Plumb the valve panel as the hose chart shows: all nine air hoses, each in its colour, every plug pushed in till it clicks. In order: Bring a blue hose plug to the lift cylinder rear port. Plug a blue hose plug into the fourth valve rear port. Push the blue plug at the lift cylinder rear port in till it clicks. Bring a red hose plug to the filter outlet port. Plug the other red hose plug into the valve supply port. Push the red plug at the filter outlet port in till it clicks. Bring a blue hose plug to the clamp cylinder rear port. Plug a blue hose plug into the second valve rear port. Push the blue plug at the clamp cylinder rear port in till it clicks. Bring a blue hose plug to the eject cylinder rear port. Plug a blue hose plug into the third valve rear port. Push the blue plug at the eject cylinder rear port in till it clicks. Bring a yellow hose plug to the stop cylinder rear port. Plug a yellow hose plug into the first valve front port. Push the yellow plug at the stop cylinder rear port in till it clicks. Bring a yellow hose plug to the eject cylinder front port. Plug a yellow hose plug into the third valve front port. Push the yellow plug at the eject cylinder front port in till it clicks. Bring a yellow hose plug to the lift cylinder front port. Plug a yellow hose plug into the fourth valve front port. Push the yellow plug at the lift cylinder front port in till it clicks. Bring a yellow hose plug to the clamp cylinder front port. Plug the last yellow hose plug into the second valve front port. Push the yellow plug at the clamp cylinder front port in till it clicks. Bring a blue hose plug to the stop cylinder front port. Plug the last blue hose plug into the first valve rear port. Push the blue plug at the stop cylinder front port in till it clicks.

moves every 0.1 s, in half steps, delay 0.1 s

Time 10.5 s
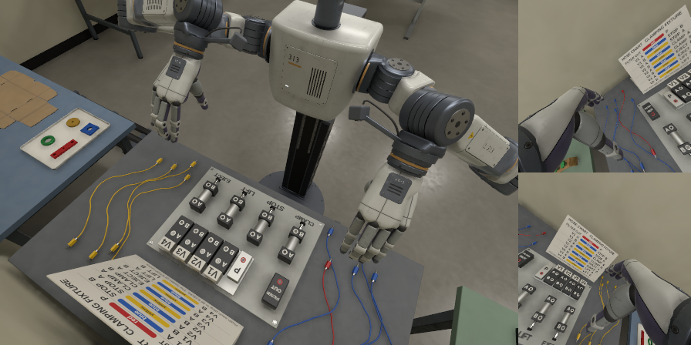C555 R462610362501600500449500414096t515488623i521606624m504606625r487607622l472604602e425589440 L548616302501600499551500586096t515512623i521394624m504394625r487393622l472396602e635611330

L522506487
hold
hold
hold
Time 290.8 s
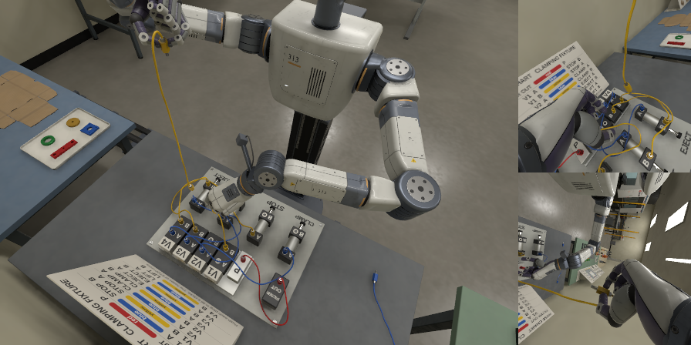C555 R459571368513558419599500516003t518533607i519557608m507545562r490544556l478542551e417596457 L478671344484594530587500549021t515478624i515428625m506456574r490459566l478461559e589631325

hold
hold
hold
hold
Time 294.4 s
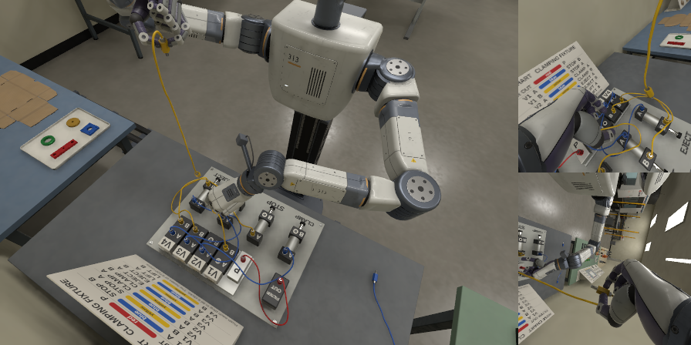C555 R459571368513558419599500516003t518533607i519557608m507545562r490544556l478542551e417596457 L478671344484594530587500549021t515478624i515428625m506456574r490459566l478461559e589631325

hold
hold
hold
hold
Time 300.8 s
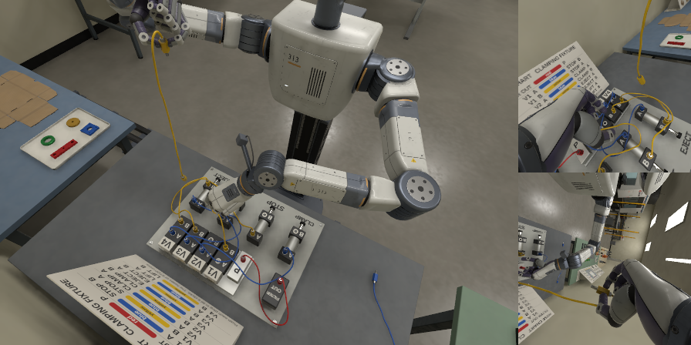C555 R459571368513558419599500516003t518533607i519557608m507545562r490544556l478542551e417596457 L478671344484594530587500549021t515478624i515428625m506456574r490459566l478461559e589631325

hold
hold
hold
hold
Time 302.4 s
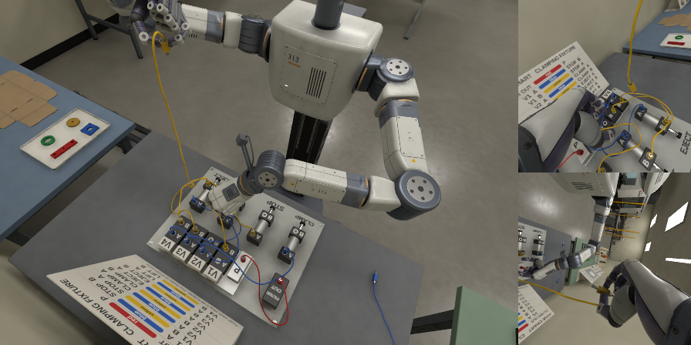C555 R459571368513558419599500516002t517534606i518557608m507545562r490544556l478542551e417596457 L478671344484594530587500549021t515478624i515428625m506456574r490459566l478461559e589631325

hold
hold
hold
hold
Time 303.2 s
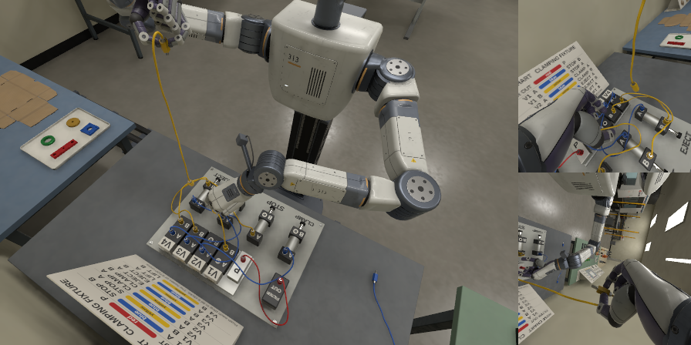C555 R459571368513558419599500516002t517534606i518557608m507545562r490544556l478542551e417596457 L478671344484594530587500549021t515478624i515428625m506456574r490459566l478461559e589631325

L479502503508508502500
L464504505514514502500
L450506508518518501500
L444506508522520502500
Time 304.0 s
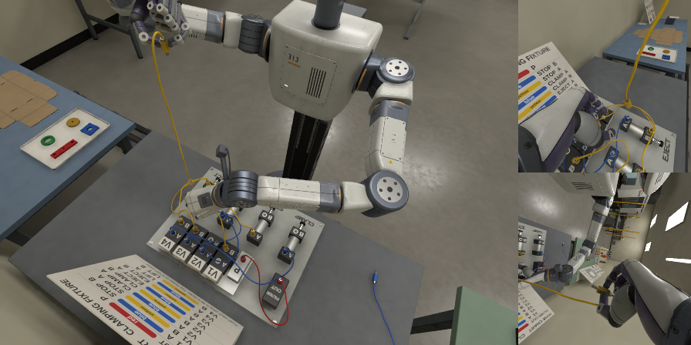C555 R459571368513558419599500516002t517534606i518557608m507545562r490544556l478542551e417596457 L463672347490585552595493530021t515478624i515428625m506456574r490459566l478461559e573637329

L469504507512510501500
L485500502506504501500
Rt502509496i503488492 L496502501
hold
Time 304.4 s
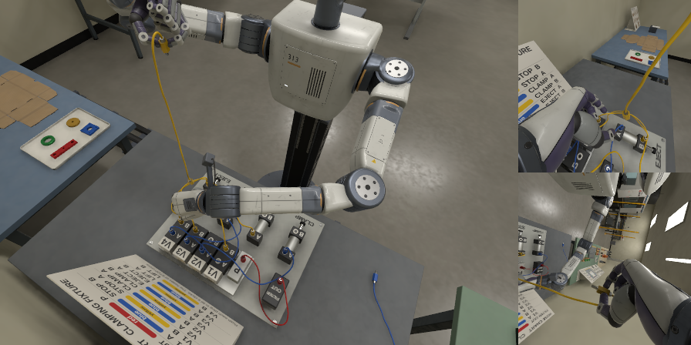C555 R459571368513558419599500516002t517534606i518557608m507545562r490544556l478542551e417596457 L456673349494579560597491521021t515478624i515428625m506456574r490459566l478461559e564640333

hold
hold
L499498506500502500500
L497496514
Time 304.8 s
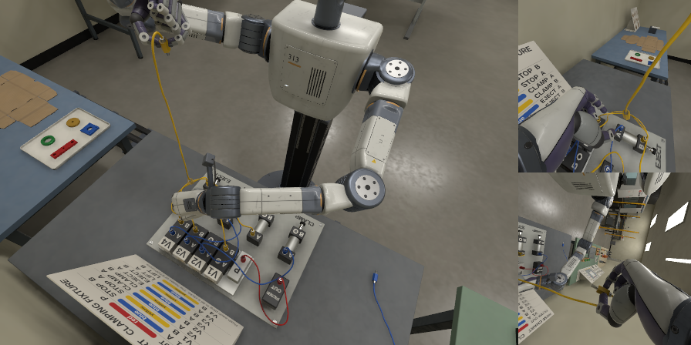C555 R459571368513558419599500516003t518534606i518557608m507545562r490544556l478542551e417596457 L456673349494579560597492521021t515478624i515428625m506456574r490459566l478461559e564640333

L496494524501502502500e500494498
L494492532501502502500
L494492533502502500500
L493490535502502500500
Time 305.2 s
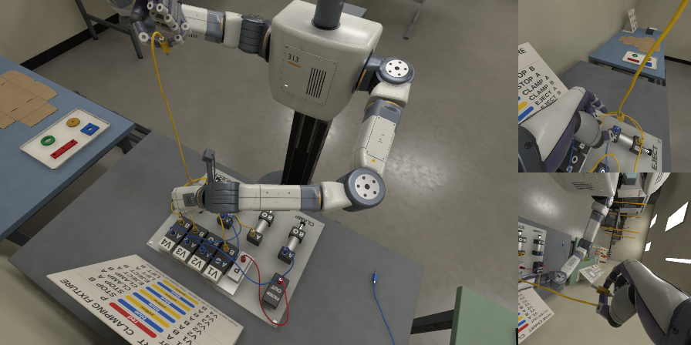C555 R459571368513558419599500516003t518534606i519557608m507545562r490544556l478542551e417596457 L455672353494579561598492520021t515478624i515428625m506456574r490459566l478461559e564639333

L495494528502502500500
L495494519
L498498510
hold
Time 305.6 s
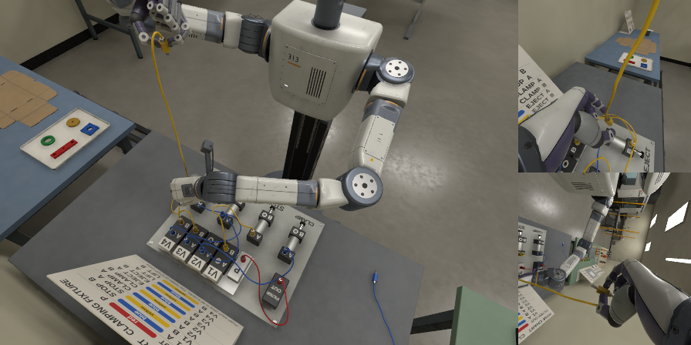C555 R459571368513558419599500516003t518534606i519557608m507545562r490544556l478542551e417596457 L454670359494578562598492518021t515478624i515428625m506456574r490459566l478461559e563639333

hold
hold
L500500500500502502500t500495500i500504500
Rt500508496i502490493
Rt500507497 L500500498t500496500i500504500
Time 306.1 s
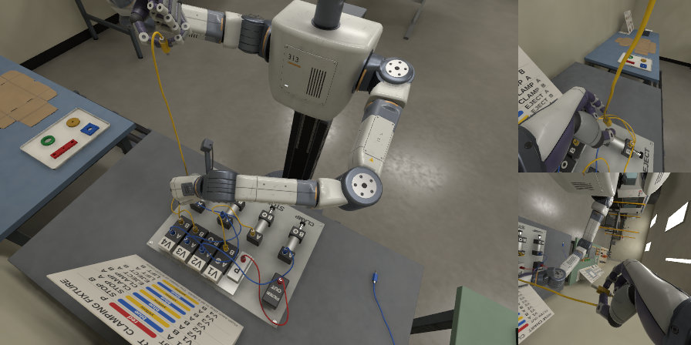C555 R459571368513558419599500516003t518534606i519557608m507545562r490544556l478542551e417596457 L454670359494578562598493518019t515477624i515429625m506456574r490459566l478461559e563639333

Ri502490494 L500500498500500502500t500496500i500505500
Rt500506497i502491494 L500500498499502504500t500496500
Lt500496500i500505500
Lt500496500i500505500
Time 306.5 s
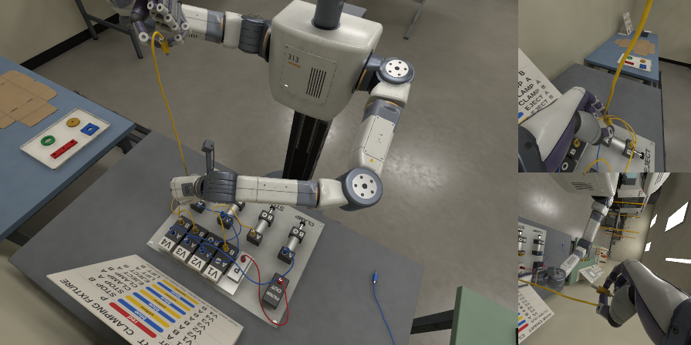C555 R459571368513558419599500516003t518533607i518557608m507545562r490544556l478542551e417596457 L454670359494579562598495517010t515471624i515434625m506456574r490459566l478461559e563640333

Lt500496500i500505500
Lt500496500i501505500
Lt500496500i501505500
Lt500495498i501506498
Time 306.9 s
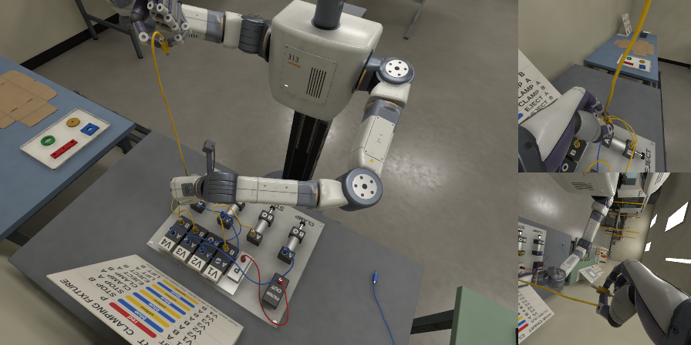C555 R459571368513558419599500516003t518533607i518557608m507545562r490544556l478542551e417596457 L454670359494579562599495517004t515467625i516440626m506456574r490459566l478461559e563640333

R500502500 L500502500t501484494i502516493m500500497r500500498l500500498
R496510501 L503504495498500500500t503473488i505526487r500500497l501500497
R491524502500502500500 L505506489496500501500t504470486i506528486m500500497r500500497
R485542502500506500500 L510510478492500500500t504471487m500500497r500500497l501499497
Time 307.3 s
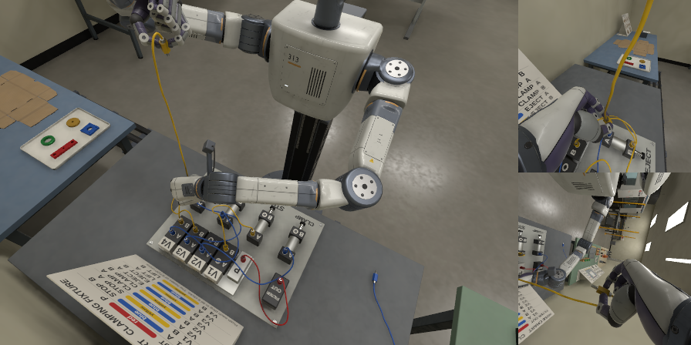C555 R459572368513558419599500516003t517533607i518557608m507545562r490544556l478542551e417597457 L454671359494579561599495517001t515465624i516442625m506456572r490459564l479461558e563640333

R481560503502508500500 L514514469488500499500m500500497r500500497
R474578506502510499500e492538548 L519520457484500500500m500500497r500500497l500500498
R471590507502512499500e494540556 L523524452479502501500m500500497r500500497l500500498
R469596507502514499500e497540561 L526528447477502500500
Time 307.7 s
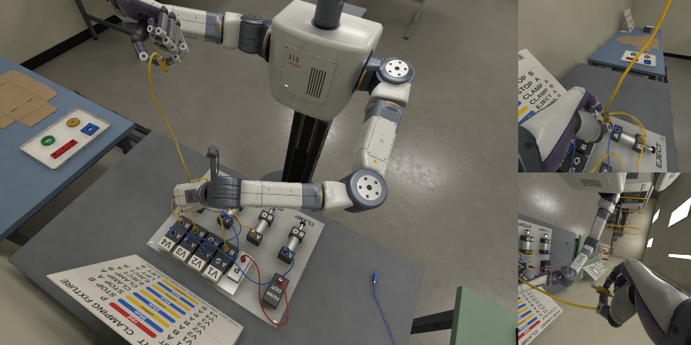C555 R455583369509558419599500511003t517533607i518557608m507545562r490544556l478542551e416603464 L457674352494584555599497517000t515465624i516442625m507456569r490459560l479460554e566639332

R469598507502514500500e500536556 L524528444478500498500m500500497r500499498l500499498
R467598506504512501500e503532554 L524530446480500499500
R470598505502512500500e506526551 L523532452482500499500m500500497r500499498
R468598504502512500500 L519536459485502500500
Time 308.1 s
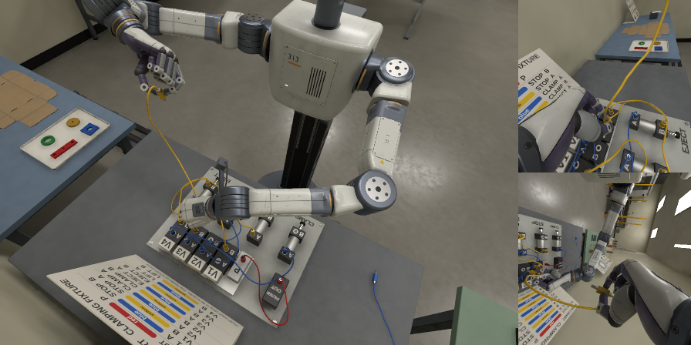C555 R448603370501560420600500501003t517533607i518557608m507545562r490544556l478542551e415611476 L462680341494591541599499517001t515465624i516442625m507456565r490459558l479459552e571639330

R467598506502514500500 L515538465490500499500m500499498r499499499l500499499
R469596507502514499500 L511540474
R469598507504514499500 L509542482498500500500
R467598506504512501500 L508542485
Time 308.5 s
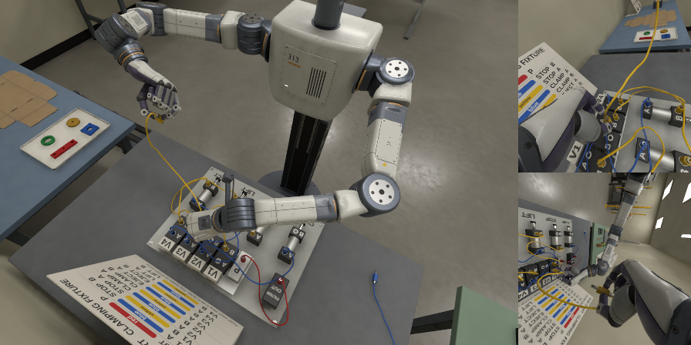C555 R442623371494561421600500492003t517533607i518557608m507545562r490544556l478542551e417616486 L465688333494594534599500517001t515465624i516442625m507455563r490458556l478459551e573641330

R467596506502512500500 L506540485
R469596507502512500500 L505534487
R470596505502514500500 L504526491
R472586505502512500500 L503520495
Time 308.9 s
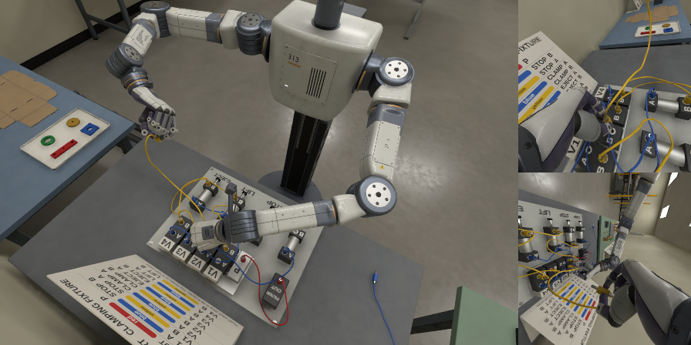C555 R435643372487562423599500483003t517533607i518557608m507545562r490544556l478542551e419619492 L467696330495594534599500516001t515464624i516442625m507455563r490458556l478458551e574645332

R476574504502510500500 L501512496
R483552504502508500500 L500506498
R489532501
R496516501
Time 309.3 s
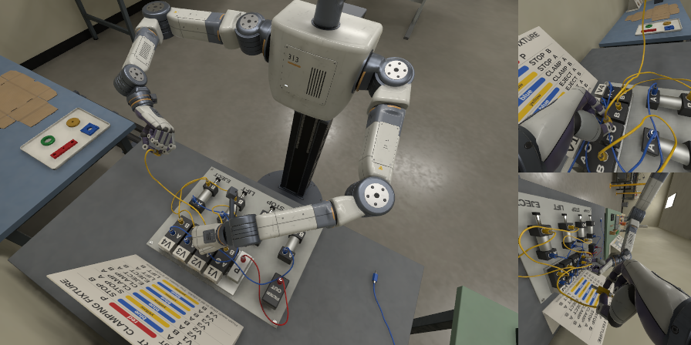C555 R430659373481563425597500476003t517533607i518557608m507545562r490544556l478542551e420621494 L467698329494594534599500516001t515464624i516442625m507455563r490458556l478458551e574647332

hold
hold
hold
L500500506
L503502513500500502500e507496496
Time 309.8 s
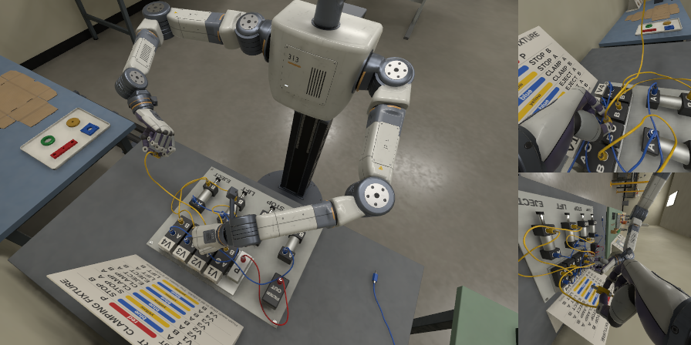C555 R429661373481563425597500475003t517533607i518557608m507545562r490544556l478542551e420621494 L467699329494594534599500516001t515464624i516442625m507455563r490458556l478458551e574647332

L502510515
L502518509
L501526504
L500528500500500502500
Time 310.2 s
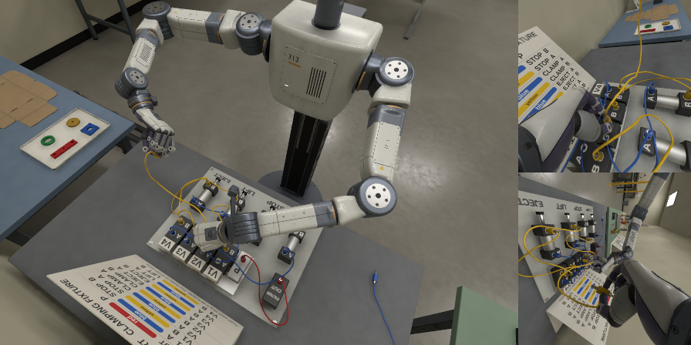C555 R429661373481563425597500475003t517533607i518557608m507545562r490544556l478542551e420621494 L467700331494594534599501516001t515464624i516442625m507455563r490458556l478458551e575647332

L499518496
L500508492
L499502489
L499502489
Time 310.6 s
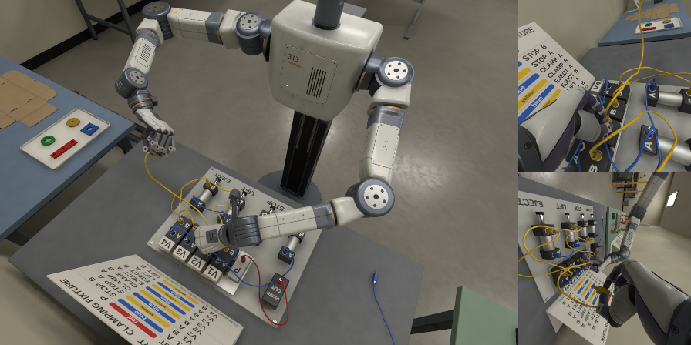C555 R429661373481563425597500475003t517533607i518557608m507545562r490544556l478542551e420621494 L467704331493594533599502516001t515464624i516442625m507455563r490458556l478458551e575649333

hold
L499502498
L498506500
L500510500
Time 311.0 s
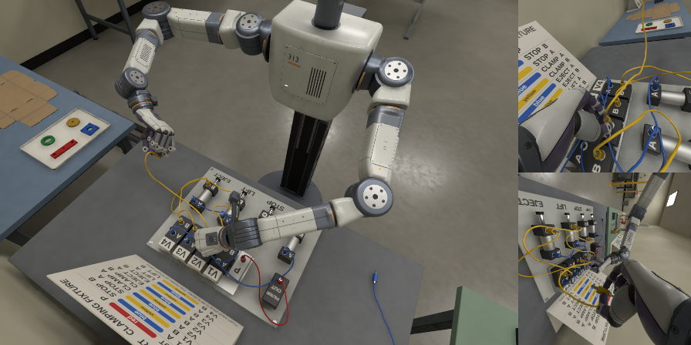C555 R429661373481563425597500475003t517533607i518557608m507545562r490544556l478542551e420621494 L467704329493594533599502516001t515464624i516442625m507455563r490458556l478458551e574649333

L500512502
L500512500
L500514500
L502516500
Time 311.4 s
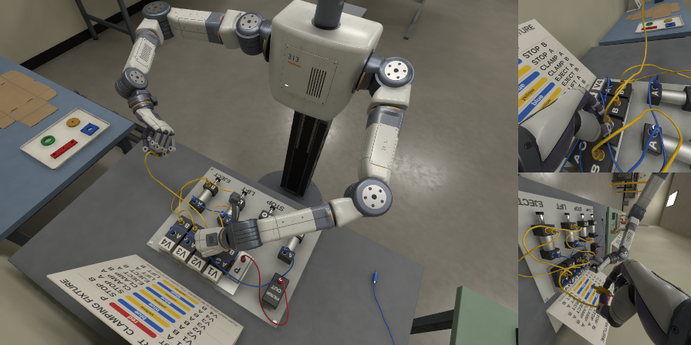C555 R429661373481563425597500475003t517533607i518557608m507545562r490544556l478542551e420621494 L467706329492594533599502516001t515464624i516442625m507455563r490458556l478458551e574650334

L502520500
L502522499
hold
hold
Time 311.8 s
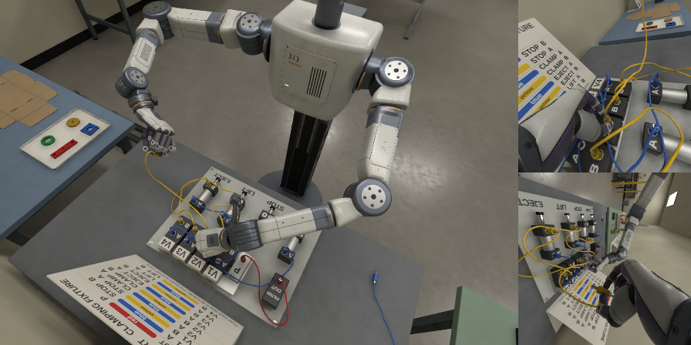C555 R429661374481563425597500475003t517533607i518557608m507545562r490544556l478542551e420621494 L467707329492594533599503516001t516464624i516442625m507455563r490458556l478458551e574651334

hold
L502520499
L504526499
L504530499
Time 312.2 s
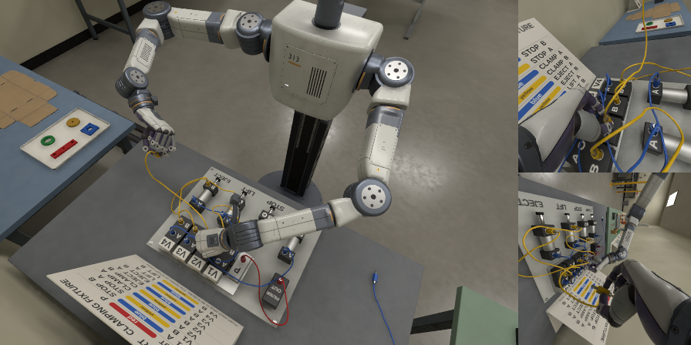C555 R429661374481563425597500475003t517533607i519557608m507545562r490544556l478542551e420621494 L467707329492594533599503516001t516464624i516442625m507455563r490458556l478458551e574651334

L506534500
L506538500
L506542500
hold
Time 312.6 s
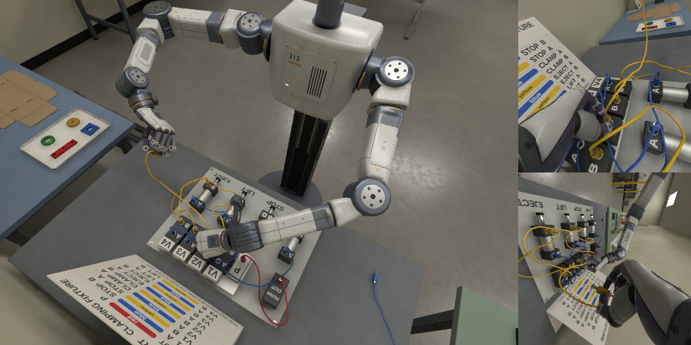C555 R429660374481563425597500475003t517533607i519557608m507545562r490544556l478542551e420621494 L468709329491594533599504517001t517464624i516442625m507455563r490458556l478458551e574653335

R497502497
L502524500
L500514500
L500514500
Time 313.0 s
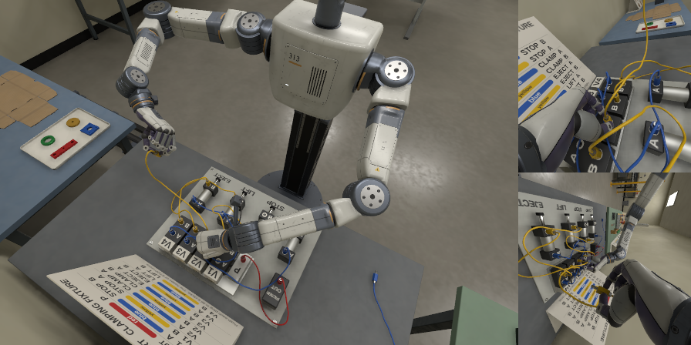C555 R429660374480563425597500475003t517533607i519557608m507545562r490544556l478542551e420621494 L467709329491594533599504517001t517464623i516442625m507455563r490458556l478458551e574653335

L502514500
hold
hold
Rt501508496i502490494m500500501 L502508500r500499500
Rt501510495i502489493 L502504500t501481492i504519491m500500502r500500501l500501501
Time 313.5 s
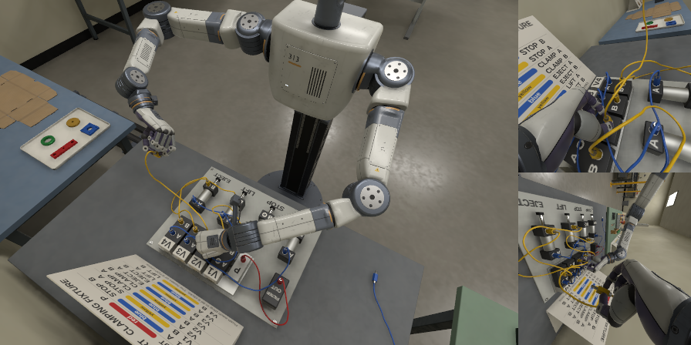C555 R429661374481563425597500475003t517533607i519557608m507545562r490544556l478542551e420621494 L467709329492594533599503517001t517464624i516442625m507455563r490458556l478458551e574652335

Lt499499498i501501498m500501504r500501504l501501503
R500502498i503488493 L500502500t498512500i498489500m500503508r500502508l501503506
R508502494 L500500498t498514501i498487501m499501509l501502507
R518506486498502500500e495498486 L502496492t498514502i497487501m499500508r500500505
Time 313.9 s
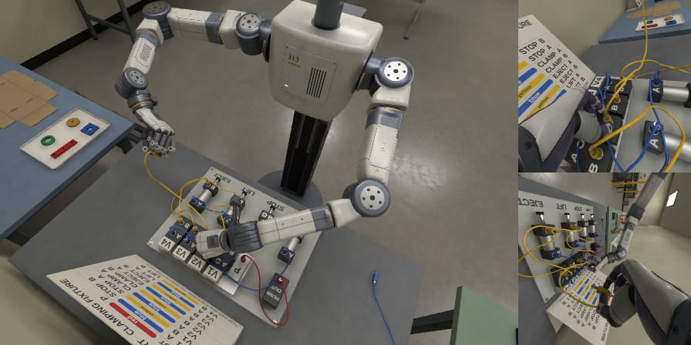C555 R429661373481563425597500475003t518533607i518557608m507545563r490544556l478542551e420621494 L468709329492594533599502516004t516467623i517438624m507456567r490460559l479460554e574652335

R532514473 L502486484t500506501i499495501m500499506r500500504
R547518460498502501500 L502476478t500501500i499499500m500499504r500500505e498480491
R562524452498502501500 L503456474i500501500r500499505l500500501
R572524444496502501500 L507442471t500499500r500499503
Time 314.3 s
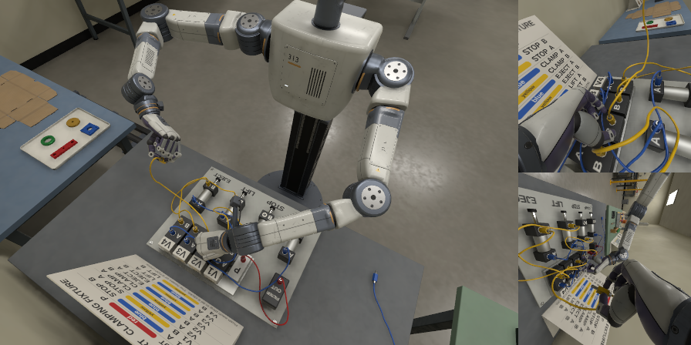C555 R435663369480563425597500474003t518533607i519557608m507545563r490544556l478542551e418622489 L468706327493594534599502516022t515479624i515427626m506457576r490461566l479461559e574651334

R577526441496502501500 L521438472m500500499r500500499
R579526440495502503500t501513494i503486491 L536444472500502500500m500500498r500500498
R579526440495502503500t502515492i504484489e492510419 L556460467500504500500r500500498
R579526442496502501500t502518490i504482487 L569472464500506500500
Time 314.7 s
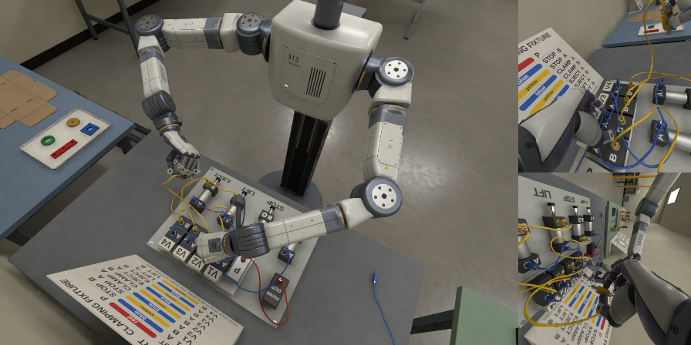C555 R450668357478560423596501473003t518533607i519557608m507545563r490544556l478542551e416626476 L472695321493594533599502516021t515478624i515428626m506456576r490460567l478461560e578645330

R579526442496504501500t503520488i505481485 L585486460502506499500m500500499e565492488
R582528446493504502500t503522486i505479483 L591490459502506499500e570492491
R584524453493504504500t503523485i506478482 L593494458500506498500e570490493
R588524463491506504500 L593494458500508500500
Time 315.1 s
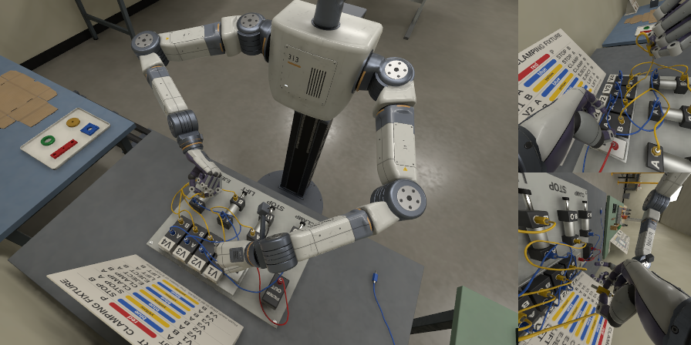C555 R466673345476557422596501471003t518534607i518557608m507545563r490544556l478542551e416632459 L488691313495594534599501512021t515478624i515428626m506456574r490460567l478461560e591643328

R592520472489506503500 L593494458500508500500
R596520479489506503500 L593494458500506498500
R597518485488508505500t502521487i505479484 L591494459500506498500
R598518488486508505500t501517490i504482487m500500499 L591494457500506498500
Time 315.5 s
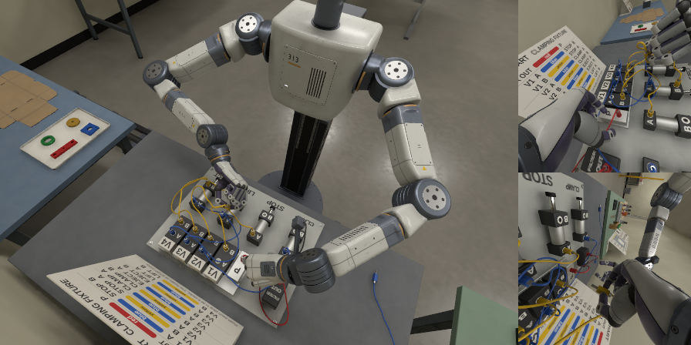C555 R485678338472552419595501467002t518534606i518557608m507545563r490544556l478542551e424650447 L507689305496594534600501507021t515478624i515428626m506456574r490460567l478461560e604642328

R600518488486508505500t501515492i504484489 L593496458500506498500e548488504
R600518486486508505500t501517490i504482487 L591494459500506498500e546484506
R600518486486508507500 L582494463500506500500
R600520488486508507500t501512494i503486491r500500499l500501499 L570494466500506500500
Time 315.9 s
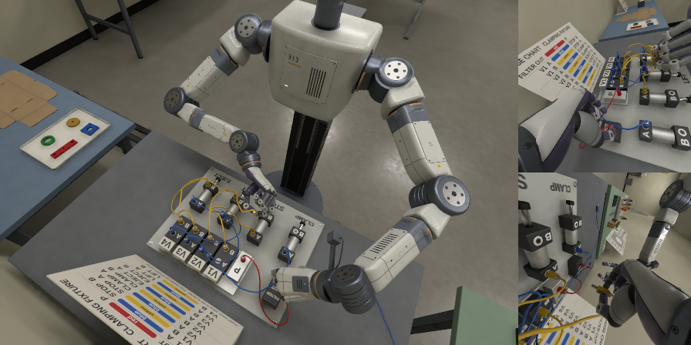C555 R505681335465544417592501462002t518534607i518557608m507545562r490544556l478542551e439669438 L526688296499594534600500503021t515478624i515428626m506456574r490460567l478461560e614640328

R595522491488508505500 L552498476
R586524493488506505500 L533498486500502498500
R573530496489504503500t500510495i502488492l500500501 L516500494
R558536500491504504500
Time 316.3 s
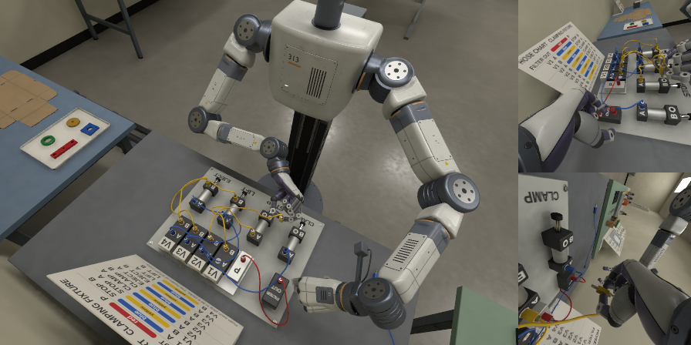C555 R524685333459535416590501457003t518534607i519557608m507545562r490544555l478543550e459683432 L538687291500594534600500501021t515478624i515428626m506456574r490460567l478461560e619639329

R542542505493504502500r500500501
R533546508493504502500
R525542508493504502500t503511494
R520538509495502503500
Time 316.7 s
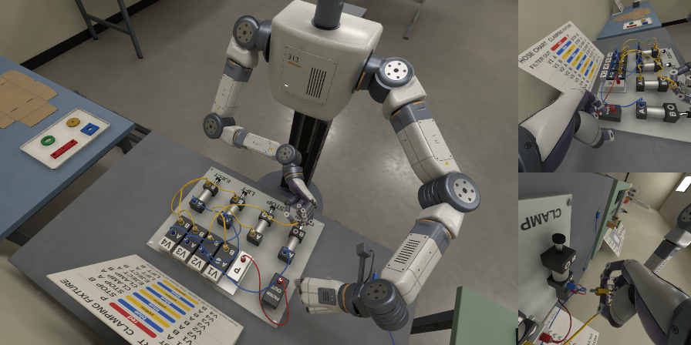C555 R534693333456529415589500454002t516533607i525555607m507545562r490544556l478542551e470690435 L538687291500594534600500500021t515478624i515428626m506456574r490460567l478461560e619639329

R513526505
R509518504498500501500t504511493m500500501
R504508501
hold
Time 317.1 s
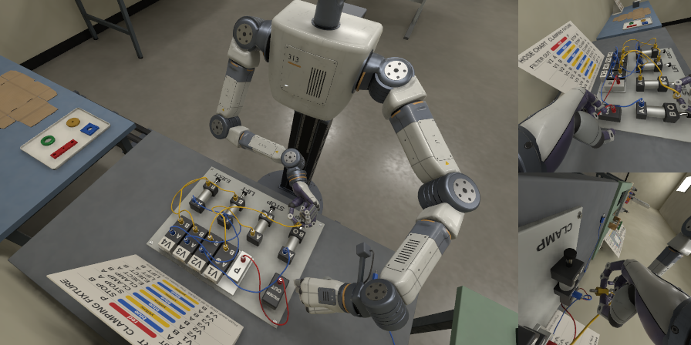C555 R537698335455527415588500453002t516533607i526555607m507545562r490544556l478542551e475693439 L538687291500594534600500500021t515478624i515428626m506456574r490460567l478461560e619639329

Rt505511494
hold
hold
hold
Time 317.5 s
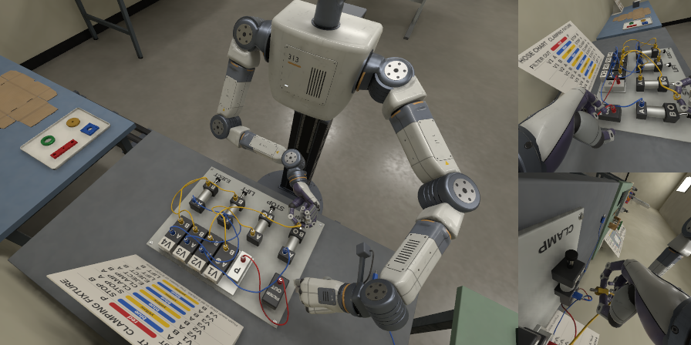C555 R537699335454526415588500453002t517533607i526555607m507545563r490544556l478542551e475693439 L538687291500594534600500500021t515478624i515428626m506456574r490460567l478461560e619639329

Rt505512493i496489492
R499504498500502494500
R499510498498502485500
R499516496496502476500i502491495
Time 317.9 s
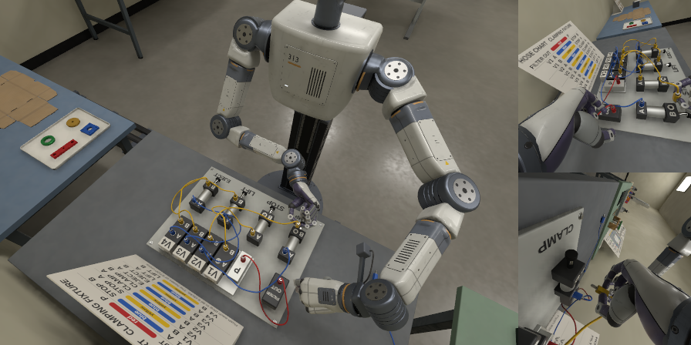C555 R537699335454527415588499452003t520533607i518556607m507545563r490544556l478542551e475693439 L538687291500594534600500500021t515478624i515428626m506456574r490460567l478461560e619639329

R497520495495504470500
R496518493496504468500
R498516493497504472500
R497512495497502481500
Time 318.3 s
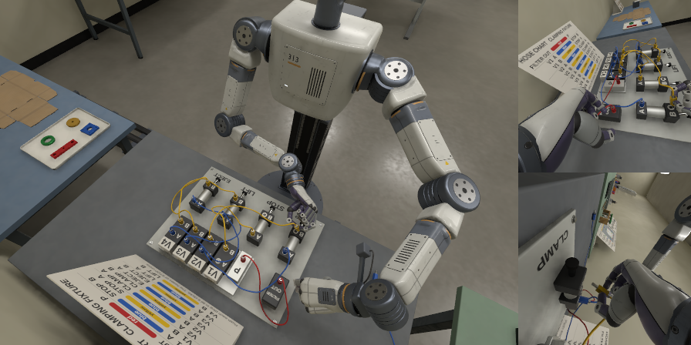C555 R537703334458533415585481451003t520533607i519557608m507545563r490544556l478542551e479696445 L538687291500594534600500500021t515478624i515428626m506456574r490460567l478461560e619639329

hold
hold
hold
R500502500502500509500
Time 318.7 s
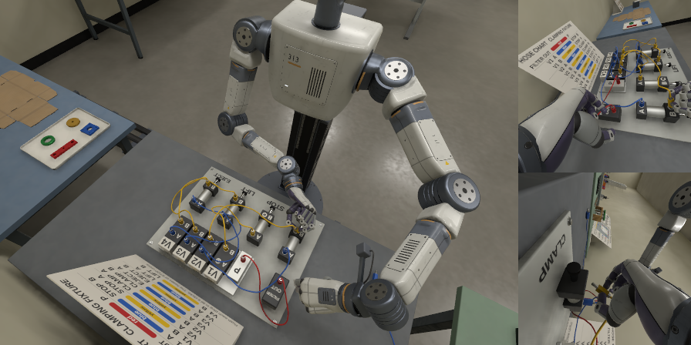C555 R536705333460535415582473450003t520533607i519557608m507545563r490544556l478542551e481697448 L538687291500594534600500500021t515478624i515428626m506456574r490460567l478461560e619639329

R501500502505500520500
R501500502508498527500e479488470
R501500502507498529500t500511494i502490494
R501500504507498529500
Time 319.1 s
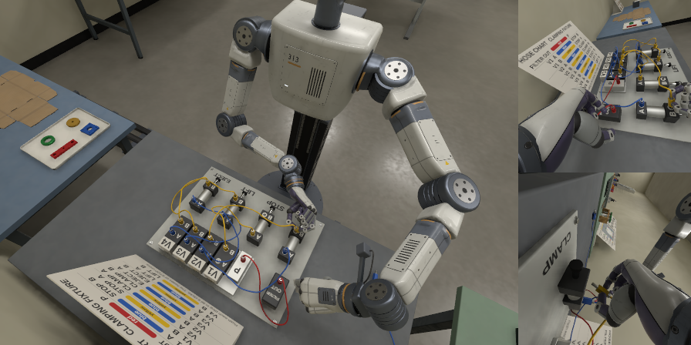C555 R537704333457533416585483450003t520533607i519557608m507545563r490544556l478542551e479696444 L538687291500594534600500500021t515478624i515428626m506456574r490460567l478461560e619639329

R503498505507498529500
R501498502507498529500
R501502502506500524500
R502506500505500514500
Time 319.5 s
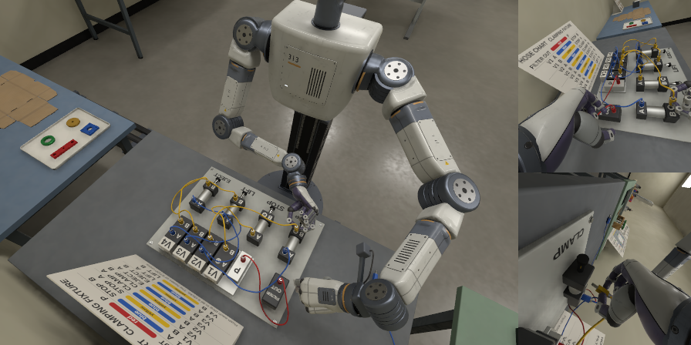C555 R537704334452527417587504451003t520533607i518557608m507545563r490544556l478542551e477693439 L538687291500594534600500500021t515478624i515428626m506456574r490460567l478461560e619639329

R502510500
R500512500
R500514502
R501514502
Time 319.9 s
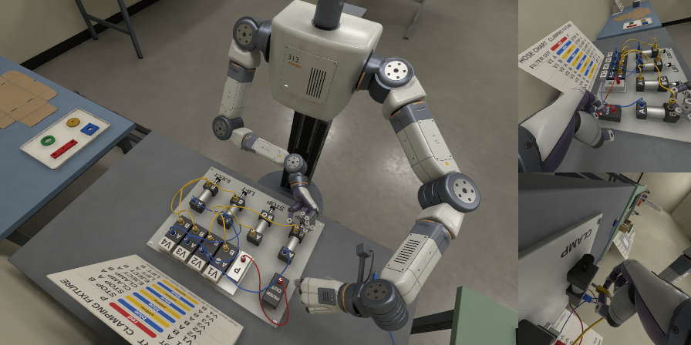C555 R537706334450526417587510451003t520533607i519557608m507545563r490544556l478542551e477693438 L538687291500594534600500500021t515478624i515428626m506456574r490460567l478461560e619639329

R503512505
R501514504t500512493i502489493
R499516504t501515492i503486491
R497518503t502517490i504484489
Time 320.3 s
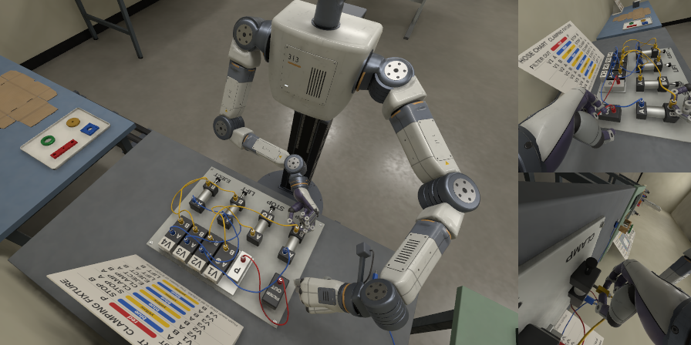C555 R537708335450526417587510451003t519533607i518557608m507545563r490544556l478542551e478694439 L538687291500594534600500500021t515478624i515428626m506456574r490460567l478461560e619639329

R498518501t502519488i504482487
Rt503521487i505480485
Rt503523485i505478483
R498506501e493496496
